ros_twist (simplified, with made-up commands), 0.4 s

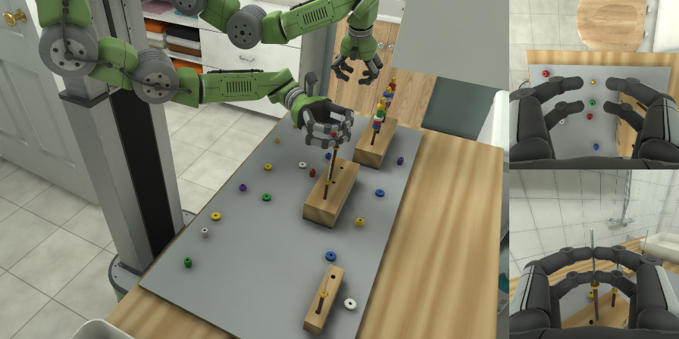R 571 -40 200, 83 -56 0, -56 -83 0, 0, tips 18 -8 130, 18 6 129, -18 7 130, -18 -7 130. L 499 334 149, 0 29 -96, 100 0 0, 26, tips 18 21 131, 18 -21 131, -18 -21 131, -18 21 131. Base. Camera 713 -689 649, -36 68 -64, 88 47 0

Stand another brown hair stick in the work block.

right_twist: {linear: {x: 0.011, y: 0.015, z: -0.010}, angular: {x: 0.00, y: 0.00, z: 0.00}}
right_gripper: {position: 0.000}
right_thumb: {thumb_x: 0.000, thumb_y: 0.000, thumb_z: 0.000}
right_index: {index_x: 0.000, index_y: 0.002, index_z: 0.003}
right_middle: {middle_x: 0.000, middle_y: 0.000, middle_z: 0.000}
right_ring: {ring_x: 0.000, ring_y: 0.000, ring_z: 0.000}
left_twist: {linear: {x: 0.000, y: 0.000, z: 0.000}, angular: {x: 0.00, y: 0.00, z: 0.00}}
left_gripper: {position: 0.026}
left_thumb: {thumb_x: 0.000, thumb_y: 0.000, thumb_z: 0.000}
left_index: {index_x: 0.000, index_y: 0.000, index_z: 0.000}
left_middle: {middle_x: 0.000, middle_y: 0.000, middle_z: 0.000}
left_ring: {ring_x: 0.000, ring_y: 0.000, ring_z: 0.000}
cmd_vel: {linear: {x: 0.000, y: 0.000}, angular: {z: 0.000}}
